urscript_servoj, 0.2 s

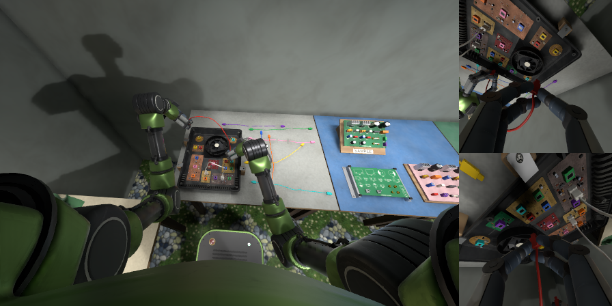R joints -24 2 116 -8 -76 -109, 516 32 107, 15 60 -79, -84 49 21, 0, tips 0 -11 147, 12 10 144, -12 -2 138. L joints 11 20 116 10 -92 -143, 605 228 222, 18 -49 -85, 86 50 -10, 0, tips 0 10 147, 12 -11 144, -12 2 139. Torso joints 601. Base. Camera 102 6 792, 52 3 -85, 6 -100 0
servoj([-0.4227, 0.0405, 2.0215, -0.1465, -1.3325, -1.9103]) # right
rq_move(255) # right
set_thumb([0.000, -0.011, 0.147]) # right
set_index([0.012, 0.010, 0.144]) # right
set_middle([-0.012, -0.002, 0.138]) # right
servoj([0.1865, 0.3420, 2.0245, 0.1804, -1.6120, -2.4992]) # left
rq_move(255) # left
set_thumb([0.000, 0.010, 0.147]) # left
set_index([0.012, -0.011, 0.144]) # left
set_middle([-0.012, 0.002, 0.139]) # left
set_torso([0.601])
set_base([0.000, 0.000, 0.0000])

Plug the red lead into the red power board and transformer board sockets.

servoj([-0.4518, 0.0215, 1.9438, -0.1740, -1.2340, -1.8676]) # right
set_thumb([0.000, 0.010, 0.137]) # right
set_index([0.012, -0.014, 0.131]) # right
set_middle([-0.012, -0.006, 0.136]) # right
servoj([0.2902, 0.3267, 1.9718, 0.2582, -1.5731, -2.5483]) # left
set_thumb([0.000, -0.011, 0.137]) # left
set_index([0.012, 0.011, 0.132]) # left
set_middle([-0.012, 0.005, 0.136]) # left
set_base([0.000, 0.000, 0.0002])
